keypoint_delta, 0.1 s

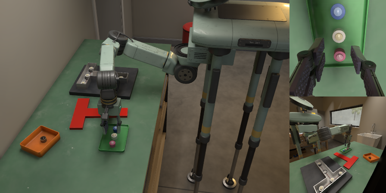R -149 870 921, 0 100 0, 99 0 -14, 43. Base. Camera 943, -1 61 79, 100 1 0

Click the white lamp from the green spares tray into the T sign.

R502510505505500500495500501 B500500500
